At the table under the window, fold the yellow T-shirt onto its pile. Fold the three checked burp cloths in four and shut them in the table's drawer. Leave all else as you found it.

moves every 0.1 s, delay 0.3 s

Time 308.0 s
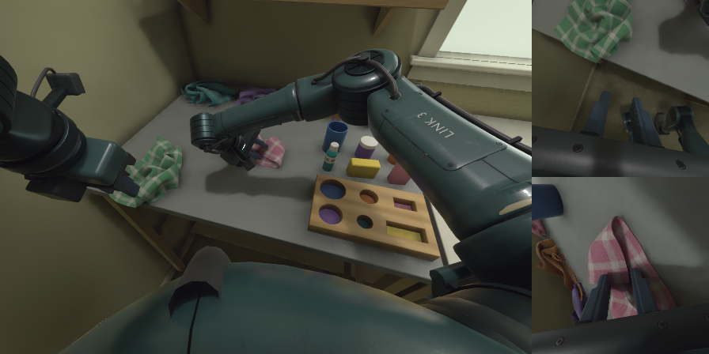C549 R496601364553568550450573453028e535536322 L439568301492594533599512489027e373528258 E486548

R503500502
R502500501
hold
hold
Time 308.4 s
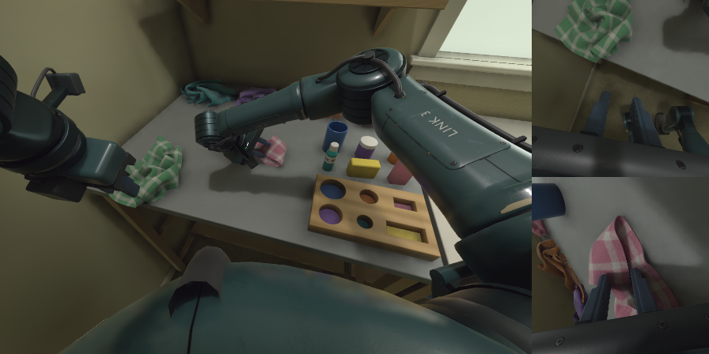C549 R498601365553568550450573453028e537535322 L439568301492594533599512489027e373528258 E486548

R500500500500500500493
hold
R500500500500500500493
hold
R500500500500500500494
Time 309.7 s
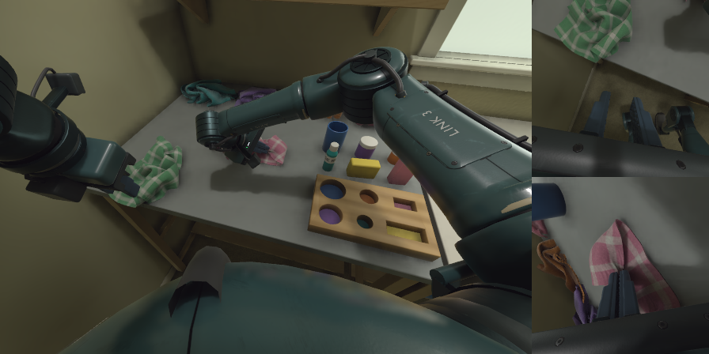C549 R498601365553568550450573453002e538535322 L439568301492594533599512489027e373528258 E486548

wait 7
R498492500499502503500
R496483501498504507500
R494473501498506511500
R492468501497507513500
R491465500496507514500
R492466500496508514500
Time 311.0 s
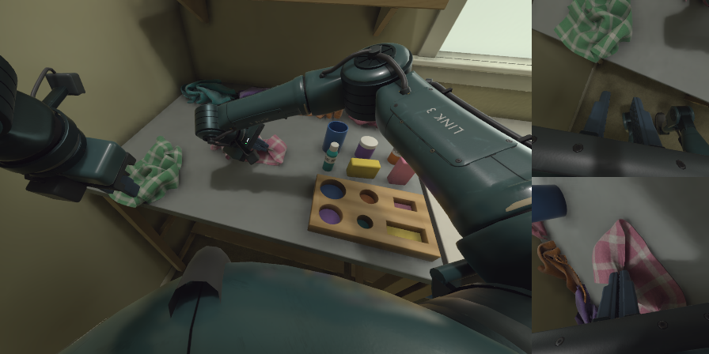C549 R497597366550573547444569454002e540532323 L439568301492594533599512489027e373528258 E486548

R493468500497508515500
R494470500498508514500
R495471499499510512500
R496472499501513510500
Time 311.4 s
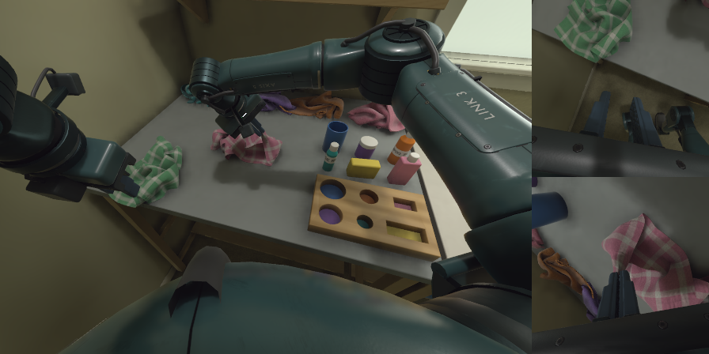C549 R494584366540583539429555457002e544527322 L439568301492594533599512489027e373528258 E486548

R496473500502514510500
R497474499503513510500
R497475499503513509500
R497476498502514509500
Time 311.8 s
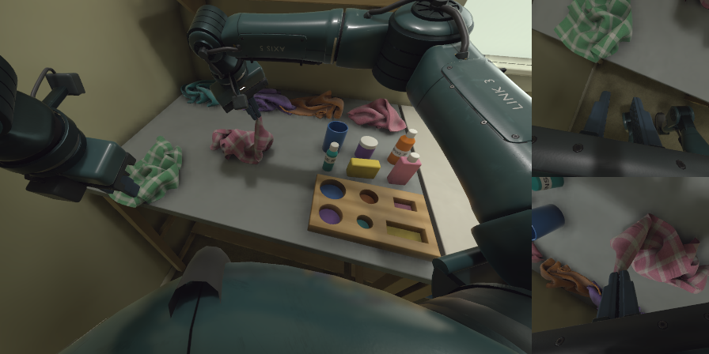C549 R492571365530589533414540468002e547522322 L439568301492594533599512489027e373528258 E486548

R496477498502514510500
R497477498503514510500
R497477498503514509500
R497477498503514509500
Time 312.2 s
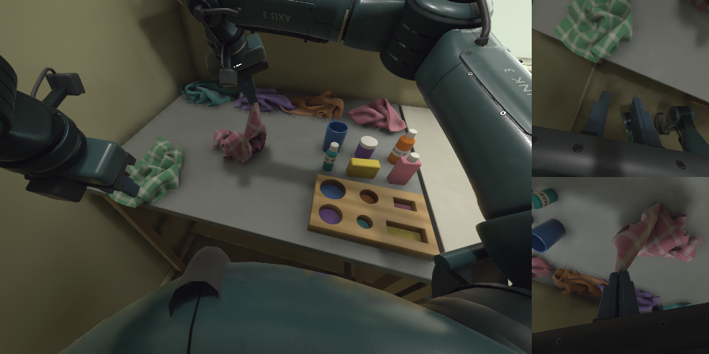C549 R490561365523592532405528487002e548518321 L439568301492594533599512489027e373528258 E486548

R497478497502513509500
R498478497502513510500
R497477497503514510500
R497476496503514509500e503487495
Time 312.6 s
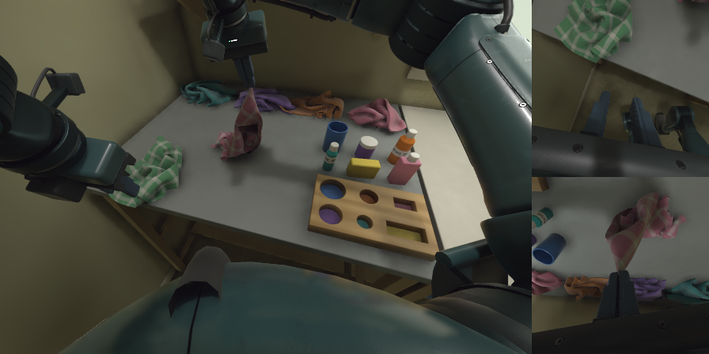C549 R489551364517593531401515509002e549514320 L439568301492594533599512489027e373528258 E486548

R497476496502513509500e503483493
R498475497502513510500e504484493
R499475497502514510500
R499474497502514510500
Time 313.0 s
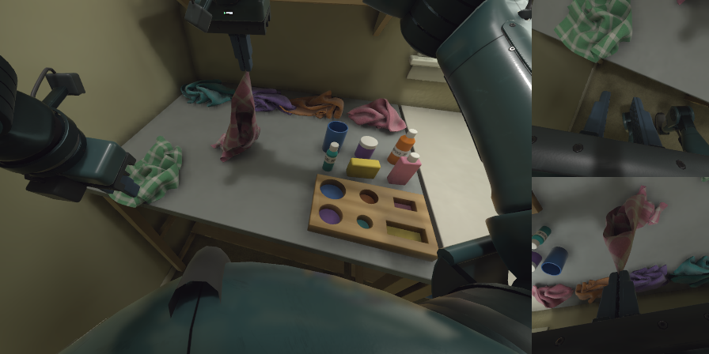C549 R488541362510594532404500528002e551510318 L439568301492594533599512489027e373528258 E486548

R499473496501513510500
R499472495500513510500
R499473494500514509500
R499472494500514510500
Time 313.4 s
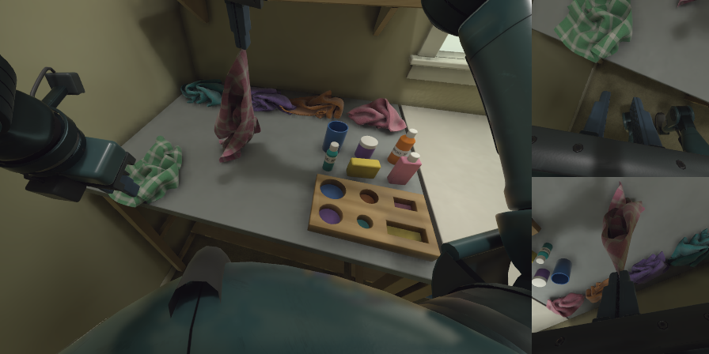C549 R487530361503594534413486546002e552504316 L439567301492594533599512489027e373528258 E486548

R499472494501513510500
R500471493501513510500
R500471492500514510500
R500471492500514510500
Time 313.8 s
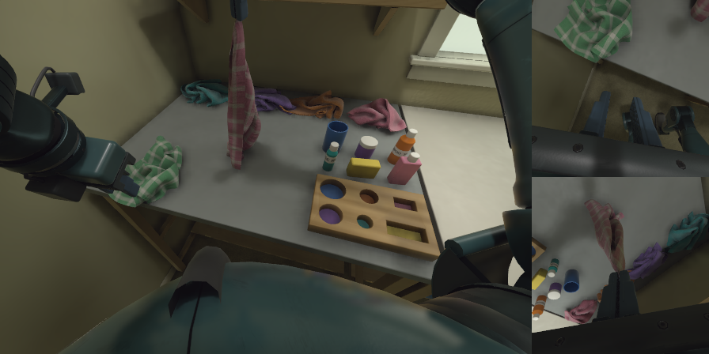C549 R487519358496594534426474562002e552499313 L439567301492594533599512489027e374528258 E486548

R501471492500513510500
R501470492501513510500e503481486
R501469492501514510500e502479485
R502469491500514509500
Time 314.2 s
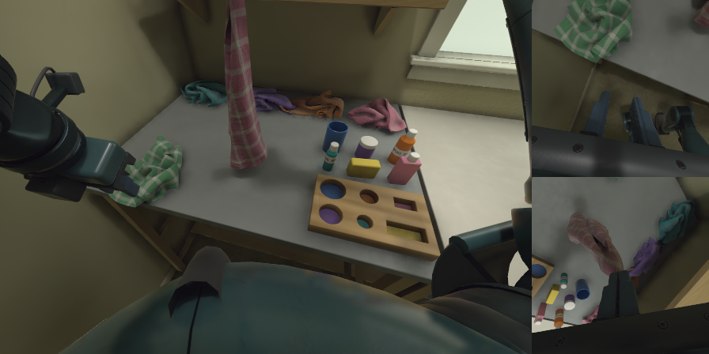C549 R487506355489593536445464575002e553494310 L439567301492594533599512489027e373528258 E486548

R502473492500512509500
R501477493500510508500
R501482495500508506500
R500487496501506504500
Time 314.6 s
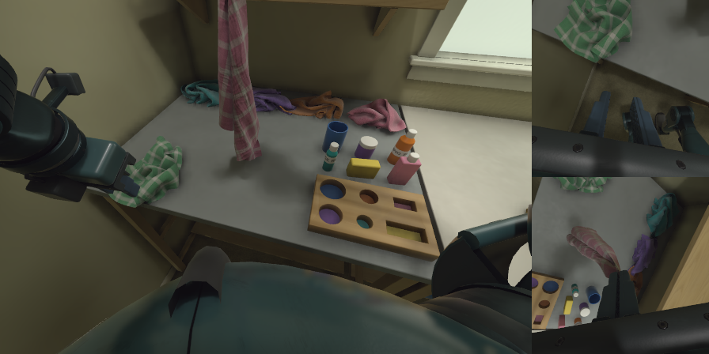C549 R487492351483590540469457585002e553486304 L439568301492594533599512489027e373528258 E486548

R500494498
R501498499
hold
hold
